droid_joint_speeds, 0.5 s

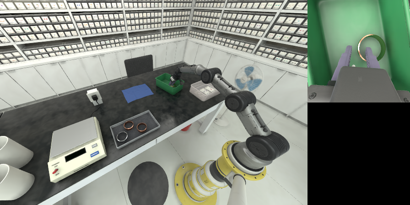R joints 10 63 11 41 0 39 -9, 724 -121 826, 45 -7 -89, -2 -100 7, 30. Camera 71 458 1410, 62 -36 -69, -51 -86 0

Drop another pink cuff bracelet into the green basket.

[-0.04, -0.26, -0.03, 0.13, -0.03, 0.16, 0.06, 0.63]
